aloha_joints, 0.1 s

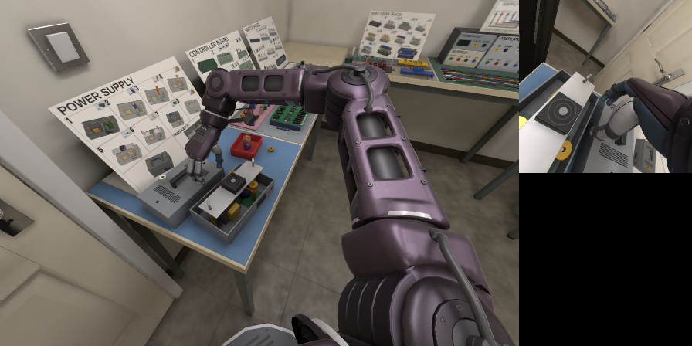R joints 107 40 -110 83 141 -74 -80, 485 -115 128, -1 0 -100, -37 93 1, 49, tips 12 8 105, 20 70 106, 6 70 105, -9 35 52, -18 33 48. Torso joints 600. Base. Head -31 46. Camera 120 -44 483, 60 -36 -72, -51 -86 0
[1.859, 0.707, -1.925, 1.448, 2.456, -1.287, -1.401, 0.61, 0.012, 0.008, 0.105, 0.020, 0.070, 0.106, 0.006, 0.070, 0.105, -0.009, 0.035, 0.052, -0.018, 0.033, 0.048, 0.600, 0.000, 0.000, 0.000, -0.538, 0.798]

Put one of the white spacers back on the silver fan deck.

[1.825, 0.522, -1.937, 1.241, 2.499, -1.253, -1.387, 0.60, 0.012, 0.009, 0.105, 0.020, 0.070, 0.106, 0.006, 0.070, 0.105, -0.009, 0.035, 0.054, -0.018, 0.034, 0.049, 0.599, 0.000, 0.000, 0.000, -0.537, 0.798]
